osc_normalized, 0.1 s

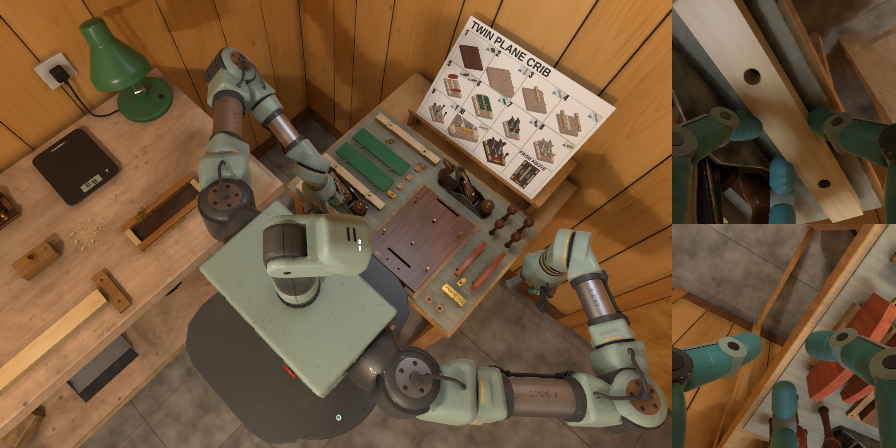R 473 -299 115, -1 0 -100, 0 100 0, 34, tips 0 -25 147, 22 12 147, -22 13 146. L 312 251 21, 12 0 -99, -99 0 -12, 33, tips 0 26 146, 20 -13 145, -20 -13 145. Base. Camera -53 -159 1153, 28 27 -92, 70 -72 0

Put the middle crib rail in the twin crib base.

[0.000, 0.000, 0.000, 0.000, 0.000, 0.000, 0.52, 0.000, 0.000, 0.000, 0.000, 0.000, 0.000, 0.000, 0.000, 0.000, 0.001, 0.002, 0.068, 0.000, 0.000, 0.000, 0.81, 0.000, 0.000, 0.000, 0.000, 0.000, 0.000, 0.000, 0.000, 0.000, 0.000, 0.000, 0.000]
